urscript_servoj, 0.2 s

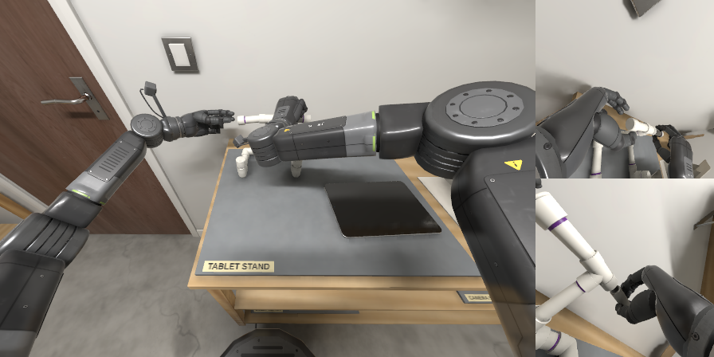R joints 117 9 -116 86 21 -94 92, 695 -84 149, 65 -51 -56, 65 -1 76, 15, tips 16 31 124, 23 60 125, 7 62 125, -10 43 56, -22 42 51. L joints 75 37 -49 70 116 -40 49, 697 124 149, 0 -100 -1, -97 0 26, 43, tips 15 -18 124, 23 -76 125, 6 -76 125, -10 -40 66, -21 -40 59. Torso joints 177. Base. Head 0 35. Camera 169 1 410, 71 0 -71, 0 -100 0
servoj([2.0499, 0.1626, -2.0236, 1.5073, 0.3661, -1.6330, 1.6015]) # right
rq_move(216) # right
set_thumb([0.016, 0.031, 0.124]) # right
set_index([0.023, 0.060, 0.125]) # right
set_middle([0.007, 0.062, 0.125]) # right
set_ring([-0.010, 0.043, 0.056]) # right
set_little([-0.022, 0.042, 0.051]) # right
servoj([1.3088, 0.6516, -0.8577, 1.2221, 2.0332, -0.7009, 0.8575]) # left
rq_move(140) # left
set_thumb([0.015, -0.018, 0.124]) # left
set_index([0.023, -0.076, 0.125]) # left
set_middle([0.006, -0.076, 0.125]) # left
set_ring([-0.010, -0.040, 0.066]) # left
set_little([-0.021, -0.040, 0.059]) # left
set_torso([0.177])
set_base([0.000, 0.000, 0.0000])
set_head([0.0005, 0.6095])

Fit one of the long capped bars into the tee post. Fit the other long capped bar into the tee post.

servoj([2.0507, 0.1553, -2.0248, 1.5011, 0.3672, -1.6337, 1.5927]) # right
rq_move(255) # right
set_thumb([0.017, 0.047, 0.119]) # right
set_index([0.022, 0.052, 0.122]) # right
set_middle([0.006, 0.054, 0.122]) # right
set_ring([-0.010, 0.043, 0.055]) # right
set_base([0.000, 0.000, 0.0003])
set_head([-0.0023, 0.6113])
